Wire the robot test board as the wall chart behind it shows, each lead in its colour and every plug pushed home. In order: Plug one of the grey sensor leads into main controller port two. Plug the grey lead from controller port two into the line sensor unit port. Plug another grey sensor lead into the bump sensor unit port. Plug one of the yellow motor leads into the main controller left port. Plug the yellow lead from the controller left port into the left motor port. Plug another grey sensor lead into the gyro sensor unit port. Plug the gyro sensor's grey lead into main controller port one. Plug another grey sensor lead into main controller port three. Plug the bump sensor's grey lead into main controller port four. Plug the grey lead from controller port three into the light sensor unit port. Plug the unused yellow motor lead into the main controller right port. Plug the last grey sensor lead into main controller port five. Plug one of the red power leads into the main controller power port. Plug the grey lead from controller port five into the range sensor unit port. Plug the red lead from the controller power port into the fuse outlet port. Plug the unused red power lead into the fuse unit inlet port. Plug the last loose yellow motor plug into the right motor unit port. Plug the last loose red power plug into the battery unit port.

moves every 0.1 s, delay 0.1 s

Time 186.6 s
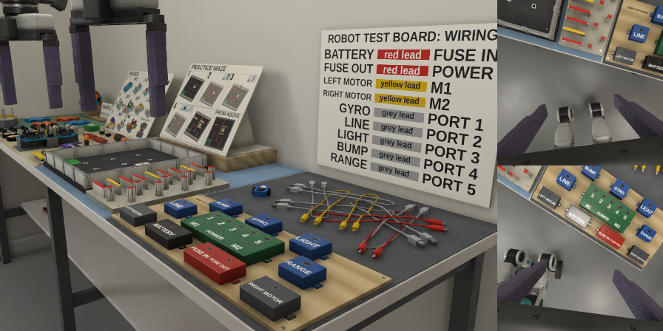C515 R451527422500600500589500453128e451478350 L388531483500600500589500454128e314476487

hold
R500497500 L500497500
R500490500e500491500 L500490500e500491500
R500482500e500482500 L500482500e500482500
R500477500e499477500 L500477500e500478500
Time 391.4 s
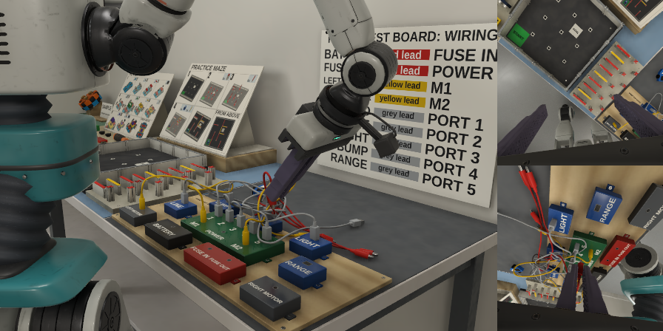C515 R507563433456578545431503428010e501445409 L410514540500600500600500497128e342459512

R462511521503503506500e504504498
R467515525502502504500
R475518525
R483517520
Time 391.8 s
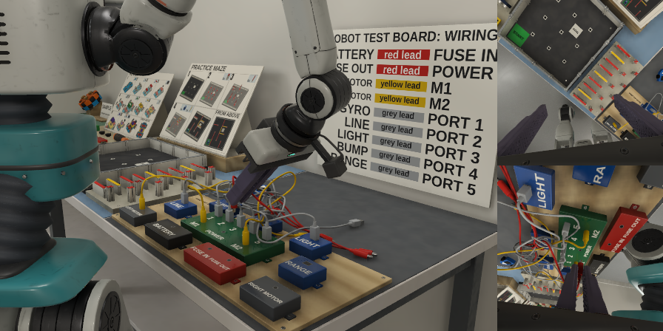C515 R492568443452572550428500431010e503447408 L410515540500600500600500497128e342459512

R491513513
R496508508
hold
hold
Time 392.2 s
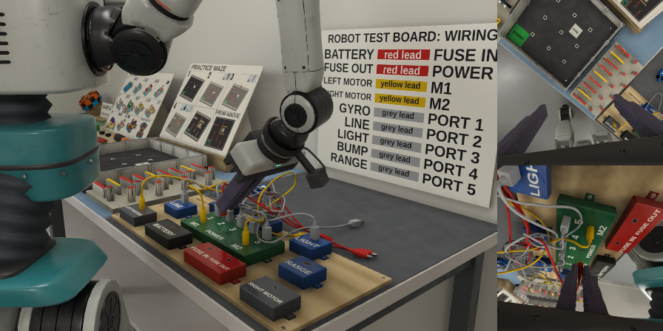C515 R488574448452572549428500431010e506451407 L410514540500600500600500497128e342459512

hold
hold
hold
hold
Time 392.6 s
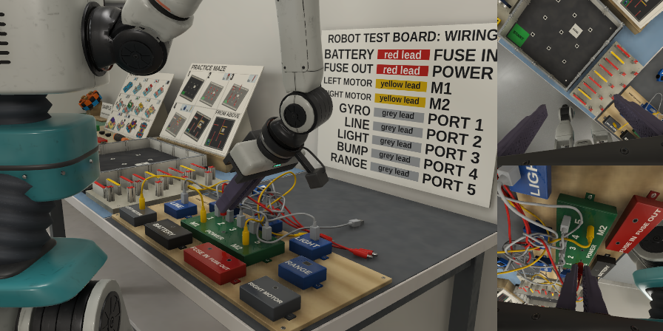C515 R488573448452573550428500431010e506451407 L410514540500600500600500497128e342459512

hold
hold
hold
hold
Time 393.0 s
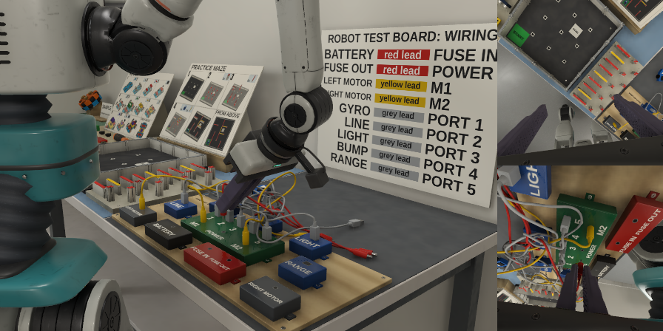C515 R488573448452573549428500431010e506451407 L410514540500600500600500497128e342459512

hold
hold
hold
hold
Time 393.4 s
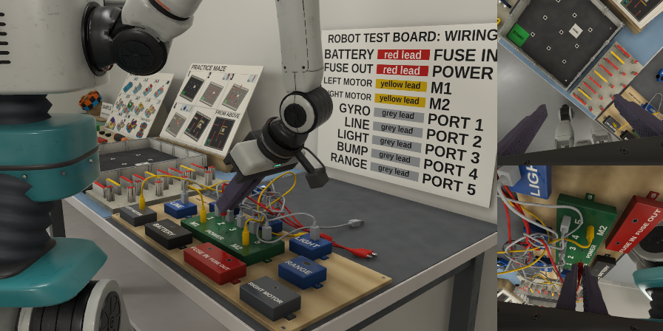C515 R488573448452573549428500431010e506451407 L410514540500600500600500497128e342459512

hold
hold
hold
hold
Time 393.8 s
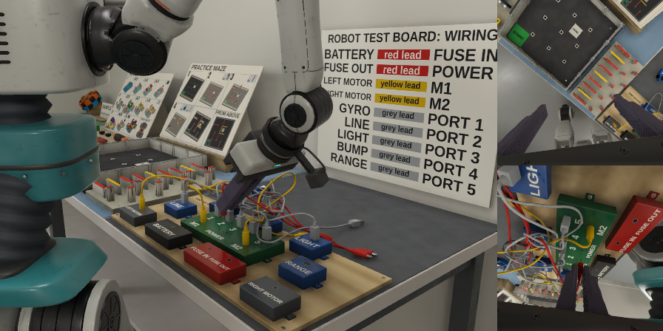C515 R488573448452573549428500431010e506451407 L410514540500600500600500497128e342459512

hold
hold
hold
hold
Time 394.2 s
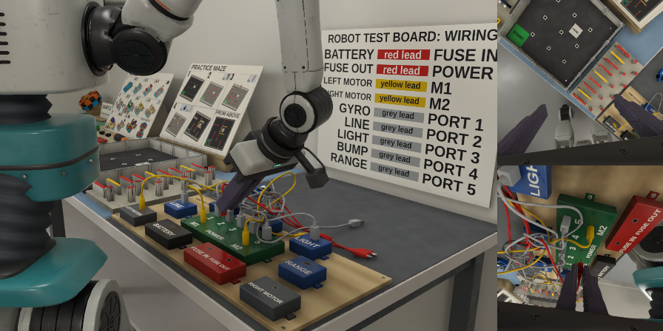C515 R488573448452573549428500431010e506451407 L410514540500600500600500497128e342459512

hold
hold
R499506500
R499511500
R500512500
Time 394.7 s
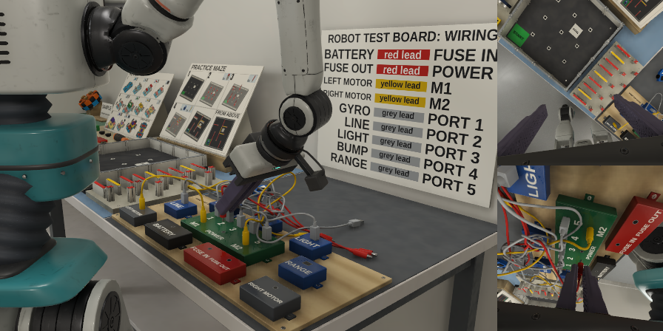C515 R488575448452573550428500431010e507452407 L410515540500600500600500497128e342459512

R500512500
R500511500500501500500
R500509500
R500509500
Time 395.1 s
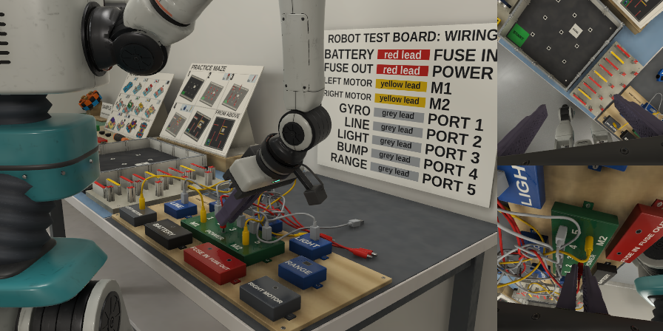C515 R487580448452572550427500431010e510457405 L410514540500600500600500497128e342459512

R501510500
R501510500e503509495
R502511499e501508493
R502512498
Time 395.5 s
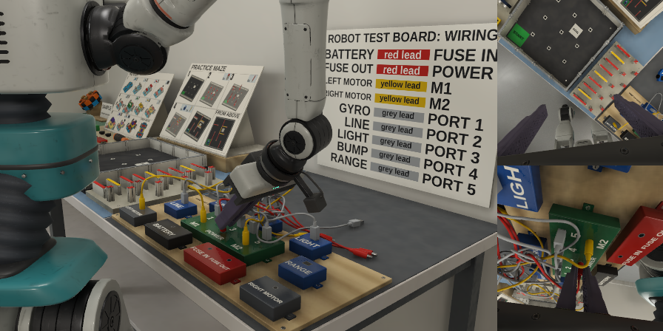C515 R487582449451571551427500431010e512460403 L410514540500600500600500497128e342459512

R502511498
hold
R502511499
hold
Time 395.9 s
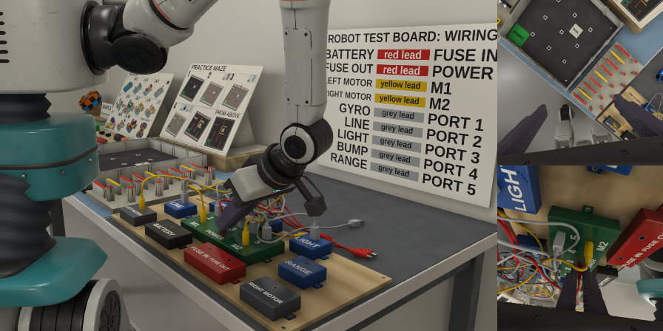C515 R487582448451570552427500431010e512462402 L410515540500600500600500497128e342459512

hold
R502507499
R501503499
R501500499
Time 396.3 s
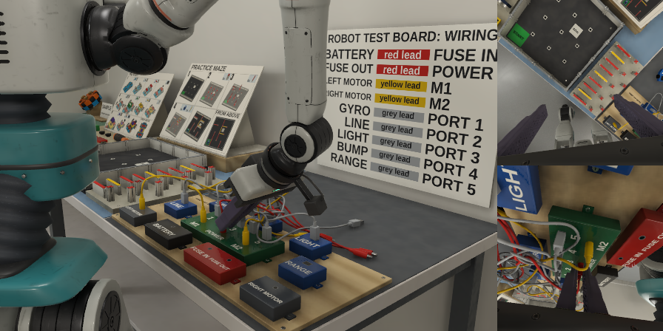C515 R487582449451571551427500431010e512461402 L410515540500600500600500497128e342459512

R501499499
R501498499
hold
hold
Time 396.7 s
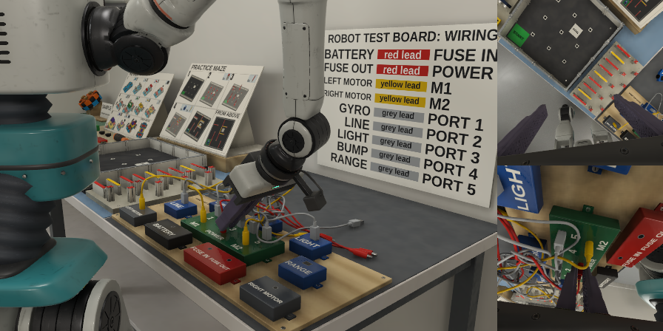C515 R487582448452572550427500431010e511460403 L410514540500600500600500497128e342459512

R501500500
R500501500501500500511
hold
R500502500
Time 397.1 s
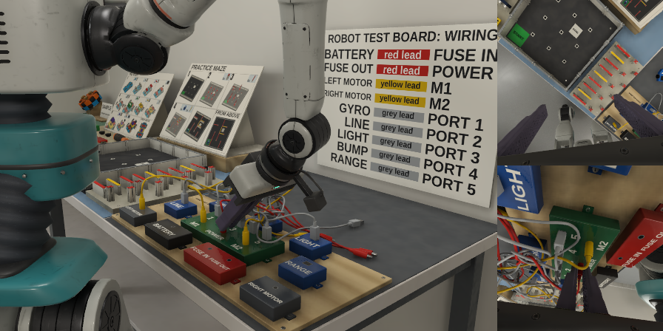C515 R488582448452572550427500431010e511460402 L410514540500600500600500497128e342459512

hold
R500501500
hold
R501499499
R503497497
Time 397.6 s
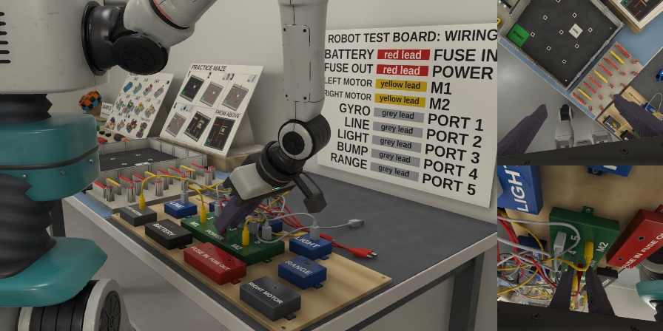C515 R488583448453572550427500431021e511460402 L410514540500600500600500497128e342459512

R505492495
R509484490
R513476486499501501500
R515469488497505502500
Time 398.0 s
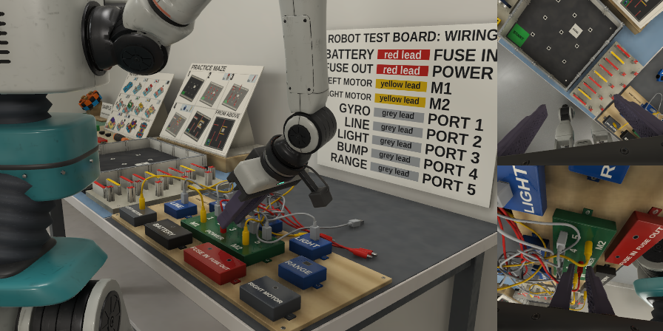C515 R490579446453572550427500431021e508457402 L410514540500600500600500497128e342459512

R516466493495510504500e481471515
R515470501491518507500e489472529
R516478507488526510500e498476542
R518488511486533512500e503484541
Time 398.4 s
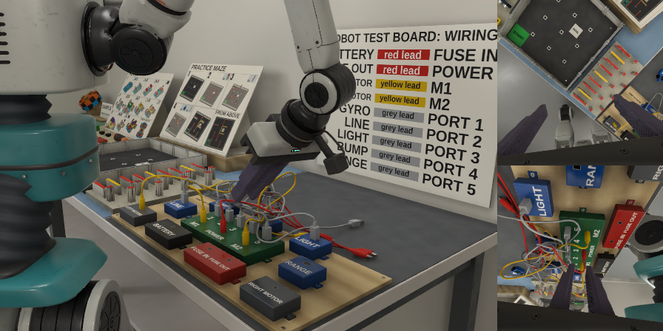C515 R497565442456574551418490444021e501444410 L410514540500600500600500497128e342459512

R520495512485539514500e509491545
R521499513486541516500e516499558
R522501513487542516500e516505557
R523502513488543516500e511507547
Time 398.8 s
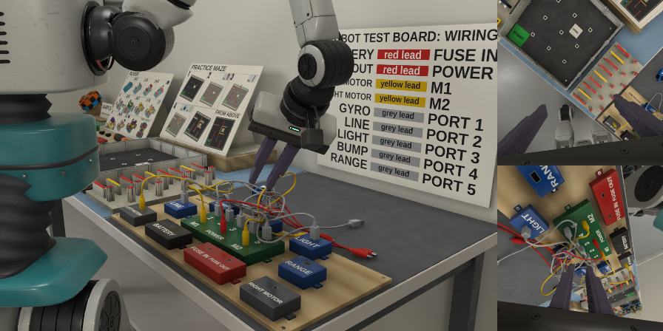C515 R504561447468578554406467493021e505440433 L410514540500600500600500497128e342459512

R522501512490543516500e505505534
R522500512493543516500e500503522
R522500512495544516500e498501516
R522500512496544516500e497500515
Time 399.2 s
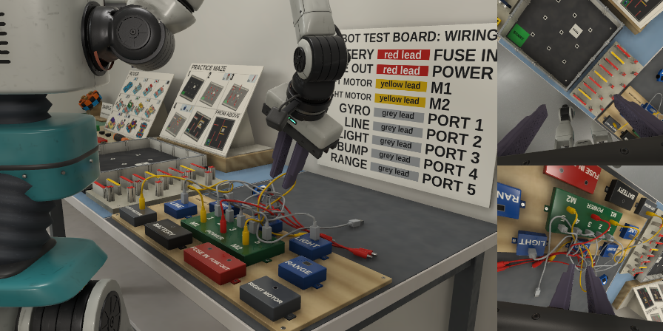C515 R515562453486582556440448561021e508442449 L410515540500600500600500497128e342459512

R522500512498544516500e496499514
R522500512500544516500e496499511
R522500511502544517500e496499510
R521500511504544517500e496499508
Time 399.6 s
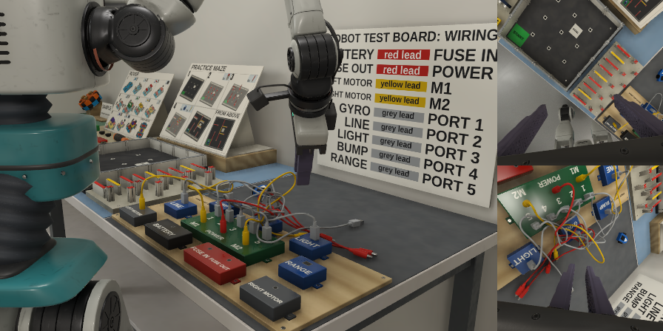C515 R525562459504583556505444583021e506442456 L410514540500600500600500497128e342459512

R521499512506544516500e495497506
R522499512508544516500
R521499511509542515500
R517499509509535513500e497498501
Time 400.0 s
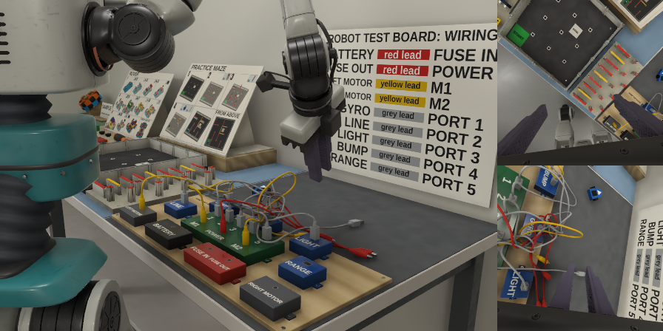C515 R534562463519581555561447558021e504441458 L410514540500600500600500497128e342459512

R514499507508527510500e499501506
R513500506507524508500e501508521
R513500507509525509500e502515535
R515500508511529510500e501505511
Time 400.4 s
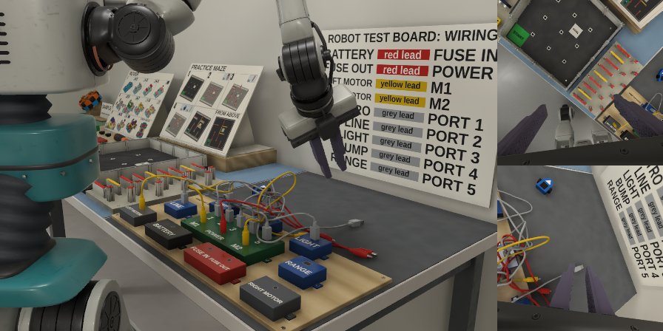C515 R542562467532579553590458508021e504442463 L410514540500600500600500497128e342459512

R517501509513532511500e500489472
R517505509516534511500e506492463
R518512509518535512500
R516521509516530510500
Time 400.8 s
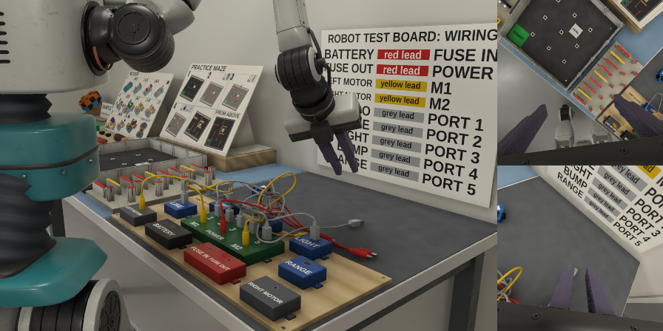C515 R549563471544575550587477457021e505441458 L410514540500600500600500497128e342459512

R513526507513523507500
R508526503508515504500
R504522501504508502500
R501515501502503501500
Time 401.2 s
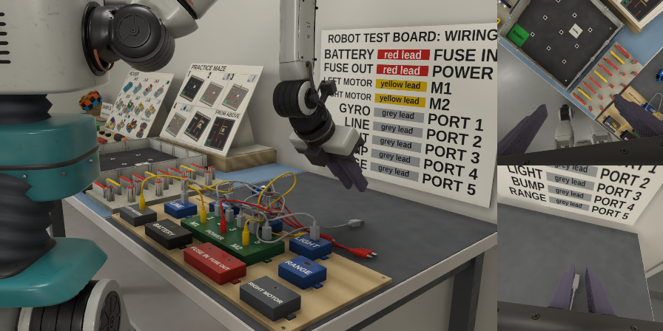C515 R555573474553571546567498426021e516451453 L410514540500600500600500497128e342459512

R501508501
R500504500
hold
hold
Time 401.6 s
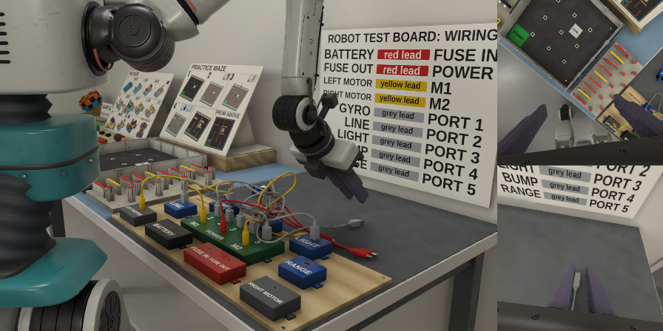C515 R555578474554570546565500424021e519455452 L410514540500600500600500497128e342459512

R499503500499501501500
R499507500
R498514500499502501500
R498519499498503502500
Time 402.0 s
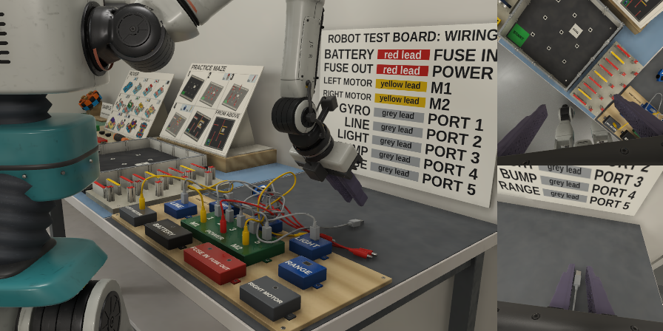C515 R555580475554571545564500423021e520456452 L410514540500600500600500497128e342459512

R499521500
R500521500
R500517499
R499512500
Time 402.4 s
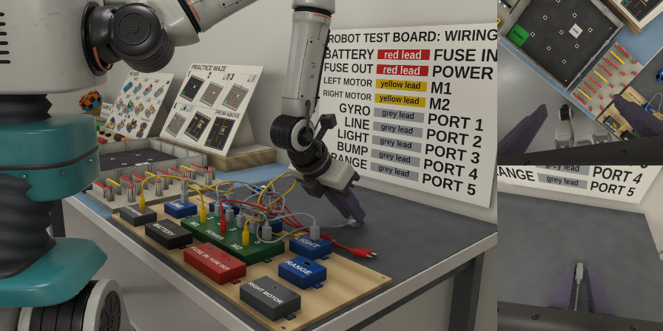C515 R554588474554573542562500422021e525464452 L410515540500600500600500497128e342459512

hold
R500501500
hold
R500500500500500500479
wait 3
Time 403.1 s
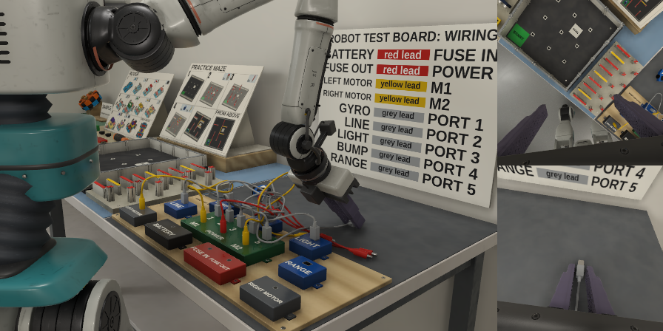C515 R554591474554573542562500422021e526468451 L410514540500600500600500497128e342459512

hold
hold
hold
hold
R501496500499500501500
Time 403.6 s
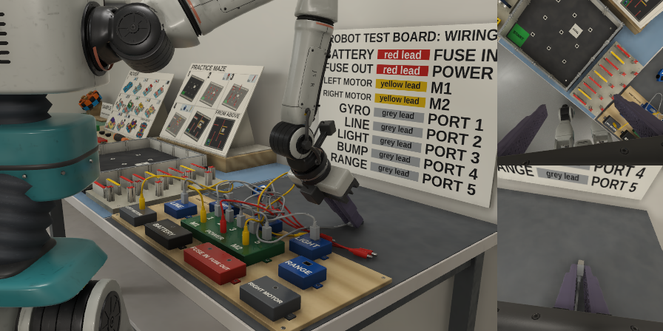C515 R554591474554573542562500422013e526468451 L410514540500600500600500497128e342459512

R501491499498500503500
R501483498496500505500
R501476497494500508500
R498472494492500511500
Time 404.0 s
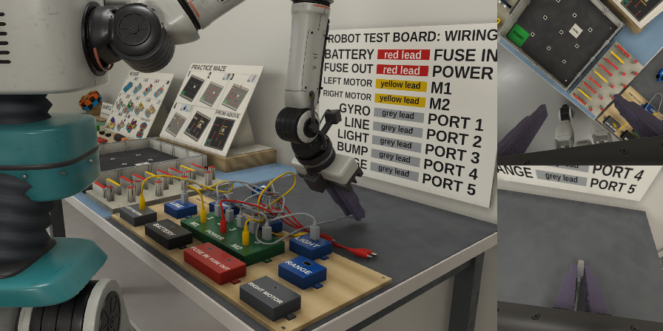C515 R554587474550576540562500422013e523461452 L410515540500600500600500497128e342459512

R495471490491500512500
R491474486490500513500
R487477482489500514500
R485481479488500514500
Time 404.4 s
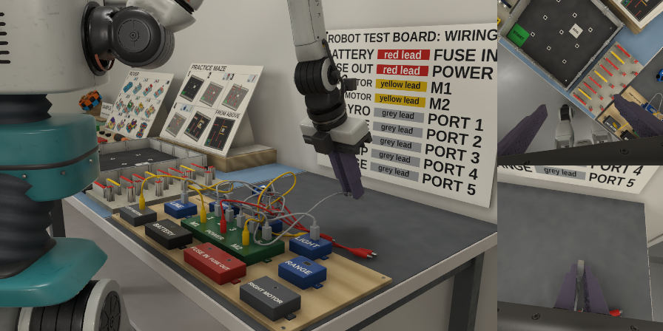C515 R551574469533590527562501422013e509443446 L410515540500600500600500497128e342459512

R484484477488500513500
R482488477488500514500
R481490478489500515500
R481492478489500514500
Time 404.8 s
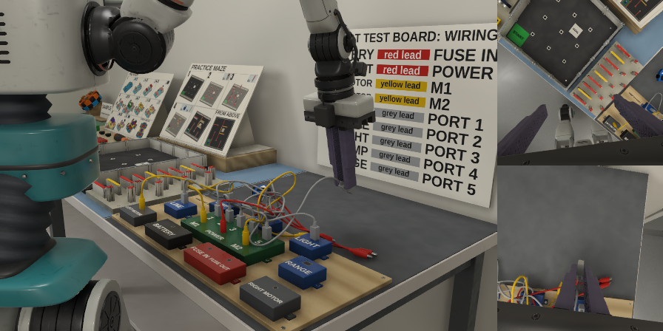C515 R544567459514598511562500422013e503440422 L410514540500600500600500497128e342459512

R481493478489500514500
R480495478489500514500e505506496
R480497478489500514500e508509495
R480499478489500514500e511509500
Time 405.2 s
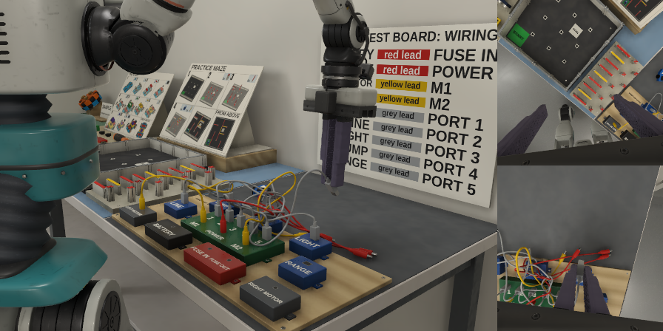C515 R537564451496600496562500421013e503442417 L410515540500600500600500497128e342459512

R480500477489499514500e511507506
R481501476489499514500
R483501475489500513500
R486502473489500513500
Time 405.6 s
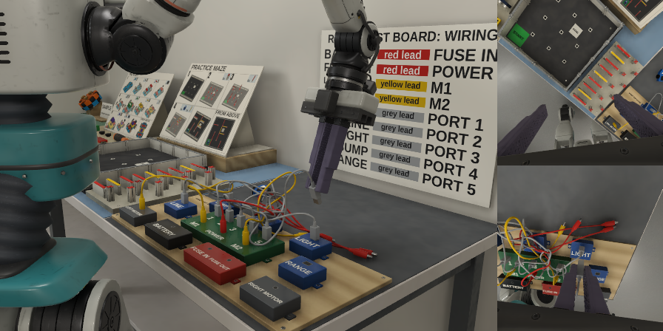C515 R527564439472594478562500422013e507446418 L410515540500600500600500497128e342459512

R489504471490500512500
R492507468491500511500
R495510465492500510500
R497515470494500507500
